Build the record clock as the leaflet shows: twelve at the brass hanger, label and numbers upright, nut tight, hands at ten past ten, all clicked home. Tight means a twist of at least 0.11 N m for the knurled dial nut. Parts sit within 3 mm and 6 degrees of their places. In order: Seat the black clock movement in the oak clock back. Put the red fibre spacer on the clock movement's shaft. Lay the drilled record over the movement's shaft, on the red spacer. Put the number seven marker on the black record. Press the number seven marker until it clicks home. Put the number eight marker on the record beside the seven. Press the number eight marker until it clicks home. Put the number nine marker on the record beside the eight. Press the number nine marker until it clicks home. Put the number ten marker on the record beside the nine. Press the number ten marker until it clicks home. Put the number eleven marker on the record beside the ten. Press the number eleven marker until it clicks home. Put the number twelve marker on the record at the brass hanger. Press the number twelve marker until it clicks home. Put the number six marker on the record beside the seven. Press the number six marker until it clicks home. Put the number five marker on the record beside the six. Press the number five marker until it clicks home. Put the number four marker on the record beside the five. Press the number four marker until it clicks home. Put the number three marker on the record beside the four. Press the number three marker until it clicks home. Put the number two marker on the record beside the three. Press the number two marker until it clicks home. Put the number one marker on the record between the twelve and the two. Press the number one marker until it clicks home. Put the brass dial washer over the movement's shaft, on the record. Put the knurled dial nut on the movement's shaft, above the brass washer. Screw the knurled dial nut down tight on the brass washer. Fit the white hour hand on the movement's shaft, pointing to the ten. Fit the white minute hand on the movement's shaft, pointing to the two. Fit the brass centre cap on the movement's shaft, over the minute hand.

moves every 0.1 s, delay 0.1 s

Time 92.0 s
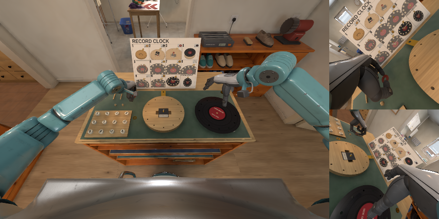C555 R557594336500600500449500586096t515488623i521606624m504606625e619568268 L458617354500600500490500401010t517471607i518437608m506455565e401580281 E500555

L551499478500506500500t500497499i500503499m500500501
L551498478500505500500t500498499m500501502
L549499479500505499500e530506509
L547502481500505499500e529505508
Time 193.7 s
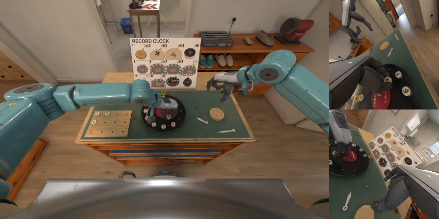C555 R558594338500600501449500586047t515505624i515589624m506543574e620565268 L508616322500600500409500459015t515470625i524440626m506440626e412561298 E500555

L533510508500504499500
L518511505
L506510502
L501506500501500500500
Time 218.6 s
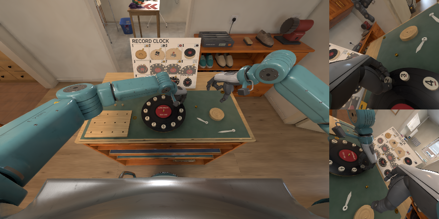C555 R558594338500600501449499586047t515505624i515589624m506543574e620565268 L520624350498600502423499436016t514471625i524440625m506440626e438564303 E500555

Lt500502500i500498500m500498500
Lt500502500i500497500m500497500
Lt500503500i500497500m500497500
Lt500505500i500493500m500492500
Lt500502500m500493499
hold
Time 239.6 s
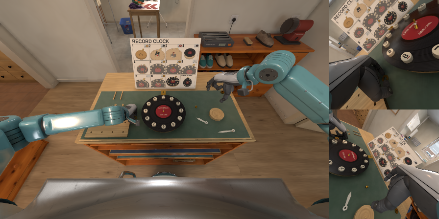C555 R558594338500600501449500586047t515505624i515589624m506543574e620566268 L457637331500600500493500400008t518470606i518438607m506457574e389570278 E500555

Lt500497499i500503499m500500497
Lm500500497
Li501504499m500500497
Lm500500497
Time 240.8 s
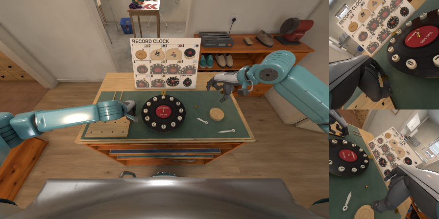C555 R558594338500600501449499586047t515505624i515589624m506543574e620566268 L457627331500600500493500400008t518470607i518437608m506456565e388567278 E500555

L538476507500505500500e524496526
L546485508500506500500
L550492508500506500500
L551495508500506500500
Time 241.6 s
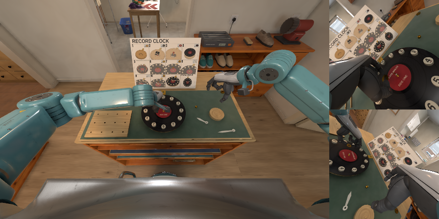C555 R558594338500600500449500586047t515505624i515589624m506543574e620565268 L493618337500600500478500402008t518470607i518437608m506456565e414567296 E500555

L512510502
L505509501
L501506500
hold
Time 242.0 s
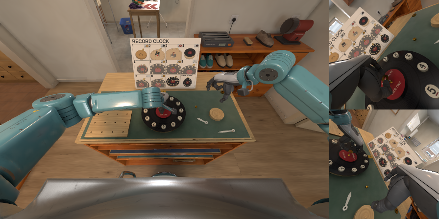C555 R558594338500600501449500586047t515505624i515589624m506543574e620566268 L498622338499600500476500403008t518470607i518437608m506456565e420569298 E500555

hold
hold
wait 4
L499503501
L499507501500500499500
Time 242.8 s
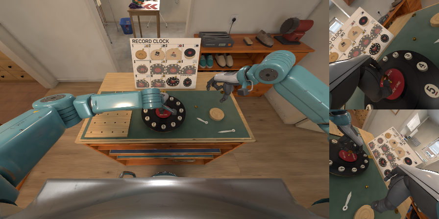C555 R558594338500600501449499586047t515505624i515589624m506543574e620566268 L498622338500600501476500403008t518470607i518437608m506456565e420570297 E500555

L499510501
L500511500
L500510500
L500510500
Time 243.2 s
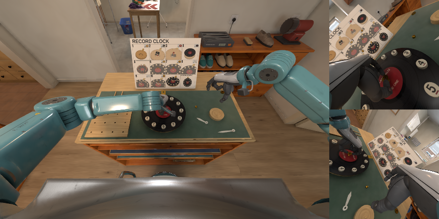C555 R558594338500600501449499586047t515505624i515589624m506543574e620566268 L498626338501600500476500403008t518470607i518437608m506456565e420572296 E500555

L500509500
L500507500
L500504500
hold
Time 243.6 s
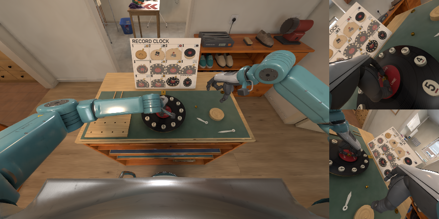C555 R558594338500600501449499586047t515505624i515589624m506543574e620566268 L498629338501600500476501403008t518470607i518437608m506456565e420573295 E500555

hold
R505503505500505500500t500501499i500497496 L500501500i500503499
R510507511500511500500t500505493i500492487 Lt500499500i500501500
R517513518500518500500t500511484i501489484 Lt500501500i500499500
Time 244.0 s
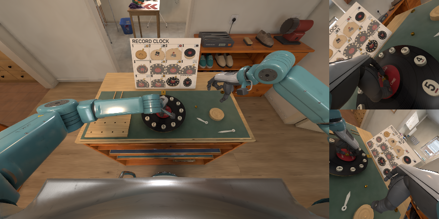C555 R559595339500600501453499588044t515506623i515586622m506543574e620566268 L498630338501600501476501403008t518470607i518437608m506456565e420574295 E500555

R522517524500524500500t501509485i502490489 L500499500t500502500i500498500
R526519529500529500500t501510490i501492495 L500493500t500503500i500497500
R528521531500531500500t500503497i500498499 L500485500t500504500i500496500m500500501
R529521531500532500500t500503499i500497500 L500477500m500501505
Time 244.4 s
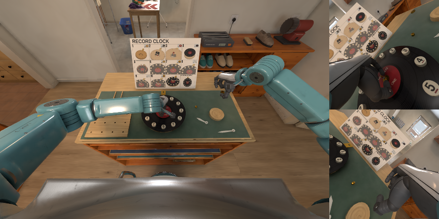C555 R569602350500600500487500599025t516518607i516573608m506543574e618569270 L498628338500600501476501403012t518472607i518435608m506456565e420573296 E500555

R530521532501532499500t500500499i500499500 L498473500i499498500m500500506e495485507
R530521532501532499500t500505498i501494498m500500498 L486470500500502500500m500500506
R529521532501532499500t500503500i500499500m501500500 L472470500499504501500t499500500m500500504
R528521532501532499500t500503500i500496499m500500499 L460473500499505500500m500500503
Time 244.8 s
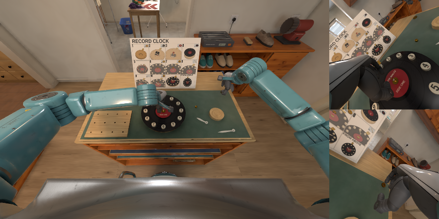C555 R581611363499600500533501594020t516522606i517570607m506543573e610574275 L494616338500600501474501403015t518474606i517433608m506456572e417567297 E500555

R528521532500532499500t501498501i500502501m500500501 L454478499500506500500m500500502
R527519530501529500500t501500500 L452481499500506500500
R524516526501526499500 L452482499500506500500e456479477
R518512518501519499500 L451483499499506500500e457477473
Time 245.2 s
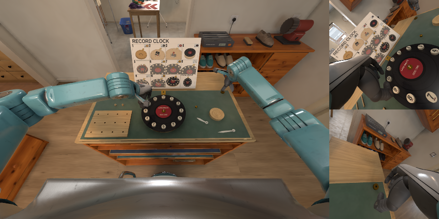C555 R593619376499600500570501571020t517522606i517571608m506543574e598575286 L475606337500600501466501406015t517474606i517432608m506456574e399560291 E500555

R511508512501513499500 L450483499499506500500
R505504506 L451483499500506500500
L452483499500506500500
L456484499500506501500
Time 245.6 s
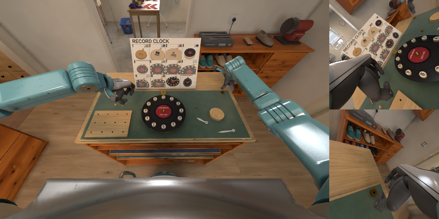C555 R597622380500600500581500559019t517523606i517571608m506543574e589572293 L454599337501600501458501409015t517474606i517432608m506456574e382552279 E500555

L461486499500505501500
L472490500499503500500
L481494500499502500500
L491497500
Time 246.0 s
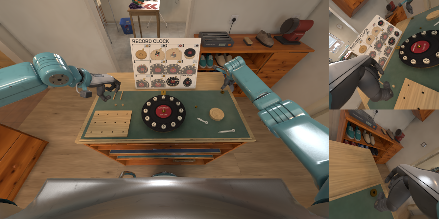C555 R597622380500600500581500559019t517523606i517571608m506543574e589573292 L440594336500600500452500412015t517474606i517432608m506456574e373546267 E500555

hold
hold
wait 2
R501508500
R501517500
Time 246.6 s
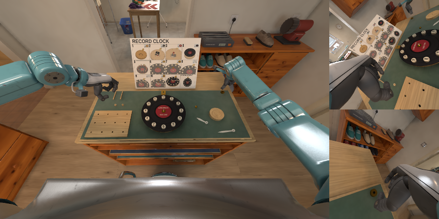C555 R597622380500600500581500559019t517523606i517571608m506543574e589573292 L438594336500600500452500413015t517474606i517432608m506456574e372546266 E500555

R501524500
R501525500
R500521500
R500516500
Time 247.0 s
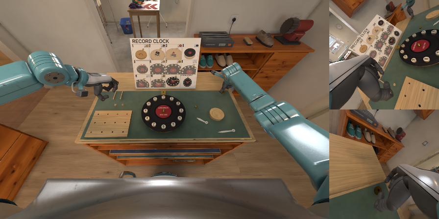C555 R598631380500600500581500559019t517523606i517571608m506543574e587574293 L438594336500600500452500412015t517474606i517432608m506456574e372546266 E500555

R500512500
R499509500
R500505500
hold
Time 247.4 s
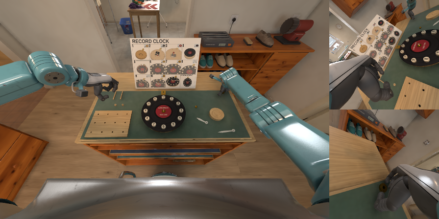C555 R598637380500600500581500559019t517523606i517571607m506543574e584575293 L438594336500600500452500412015t517474606i517432608m506456574e372546266 E500555

hold
Ri499501501
hold
Rt499499500
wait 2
Rt501505501i501496501
hold
R500501499t501504500i501495500
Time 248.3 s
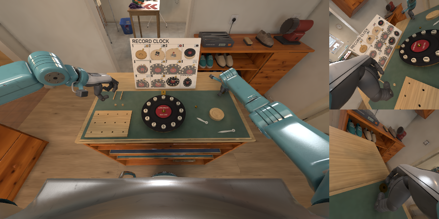C555 R598637381500600501581499559019t516523606i517571607m506543574e584575293 L438594336500600500452500412015t517474606i517432608m506456574e373546266 E500555

Rt500503500i500495500
R500501500i500495500
Rt500502500i500495500
Rt500499500i500499500
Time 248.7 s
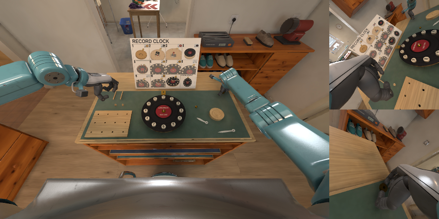C555 R598637380500600501581499559012t517527607i517565608m506543574e584575293 L438594336500600500452500412015t517474606i517432608m506456574e373546266 E500555

Rt500501499i500498499m500500499
Rt501503498i501497498m500500497
hold
Rt501504499i501495499m500500497
Rt500503499m500500497
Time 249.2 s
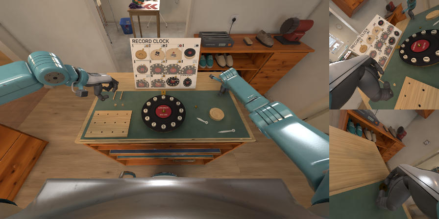C555 R598637380500600501581500559010t518528606i518564607m506543571e584575293 L438594336500600500452500412015t517474606i517432608m506456574e372546266 E500555

Rm500500497
Rm500500497
hold
R500499500m500500497
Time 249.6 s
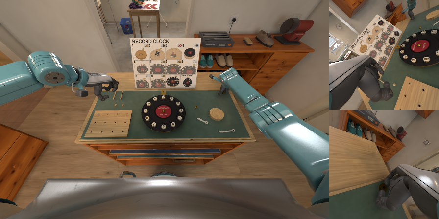C555 R598637380500600501581500559010t518529606i518564608m506544568e584575293 L438594336500600500452500412015t517474606i517432608m506456574e372546266 E500555

R500496500
R500492500m500500497
R500487500
R499479499
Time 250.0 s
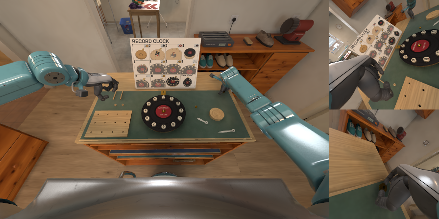C555 R598634380500600500581500559010t518529606i518564608m506544564e585575293 L438594336500600500452500412015t517474606i517432608m506456574e372546266 E500555

R498468499500499500500m500501499
R491466497500491500500
R479473492499479500500
R471485487499471500500
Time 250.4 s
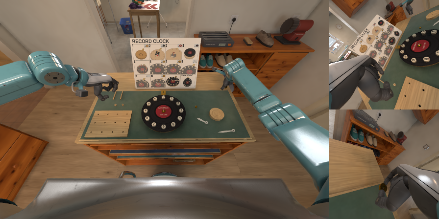C555 R595622379500600501575499566010t518529606i518564608m506544563e590574291 L438594336500600500452500412015t517474606i517432608m506456574e372546266 E500555

R468492485500468500500
R467497485500468500500e520503483
R466498486499468500500
R466499487499467501500
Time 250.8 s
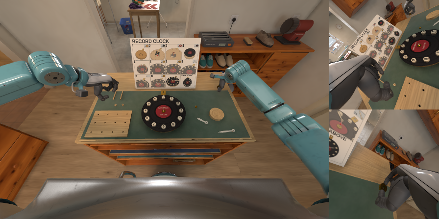C555 R581619373501600501538499592010t518529606i518564608m506545563e599577283 L438594336500600500452500412015t517474606i517432608m506456574e372546266 E500555

R466500486500467501500
R467500486500468501500
R467499486499468501500
R467499487499467501500
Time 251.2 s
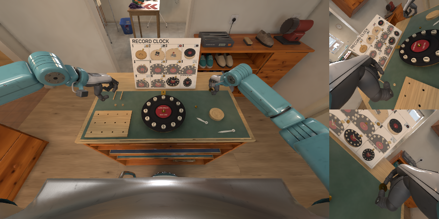C555 R567618367501600500492500600010t518529606i518564608m506545563e604577279 L438594336500600500452500412015t517474606i517432608m506456574e372546266 E500555

R467499487500467501500
R467500486500468500500
R467499486500468500500
R467499487500468501500
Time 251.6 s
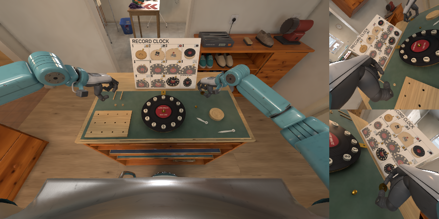C555 R553618361501600500447500585010t518529606i518564608m506545563e604576280 L438594336500600500452500412015t517474606i517432608m506456574e372546266 E500555

R467499487500468501500
R467499487500468500500
R467499486499468500500
R468499486499468500500
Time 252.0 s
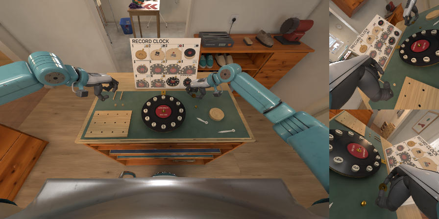C555 R539618355500600501414500552010t518529606i518564608m506545563e600576284 L438594336500600500452500412015t517474606i517432608m506456574e372546266 E500555

R468499486500468500500
R467499486500468500500
R467499486500468500500
R467499487500468500500
